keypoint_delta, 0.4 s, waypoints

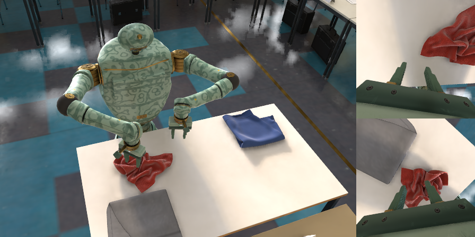R -160 1172 903, -3 100 3, -90 -4 44, 48. L 50 1205 1101, -4 100 1, -100 -4 -7, 47. Base. Camera 2150, 3 70 71, 100 -4 0

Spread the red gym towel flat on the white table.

R549612481482501488515500518 L463597475496498501496501497 B500500500
